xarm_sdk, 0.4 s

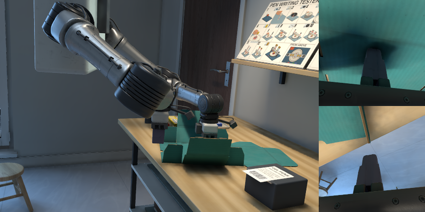R 329 -155 83, 0 0 -100, 6 -100 0, 0. L 516 -2 15, 0 0 -100, 6 -100 0, 0. Base. Camera 336 -1219 422, -1 98 -21, 100 2 6
right.set_servo_cartesian([329.1, -154.6, 83.4, -180.0, 0.1, 3.4])
right.set_gripper_position(0)
left.set_servo_cartesian([515.8, -2.3, 14.9, 179.8, 0.0, 3.4])
left.set_gripper_position(0)
base.move(0.0, 0.0, 0.0)

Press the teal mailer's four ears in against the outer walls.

right.set_servo_cartesian([359.4, -151.3, 81.6, -180.0, 0.0, 3.4])
right.set_gripper_position(2)
left.set_servo_cartesian([515.3, -2.0, 5.0, 179.9, 0.0, 3.5])
left.set_gripper_position(2)
base.move(-0.1, 0.0, 0.0)
